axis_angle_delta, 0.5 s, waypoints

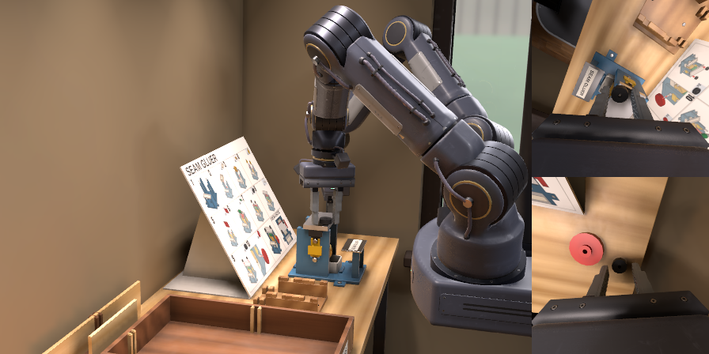R 419 -412 37, 0 1 -100, 26 -97 -1, 38. L 374 -87 139, 0 0 -100, 90 43 0, 35. Base. Camera 105 1397 552, 26 -94 -21, -96 -27 2

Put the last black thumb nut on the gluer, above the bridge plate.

right position: -0.2 0.2 -1.2; rotation: -0.29 -0.09 -0.95 1.7
left position: -0.1 0.1 0.0; rotation: 0.01 0.01 1.00 29.1; gripper: 3.5
base: 0.0 0.0 0.0
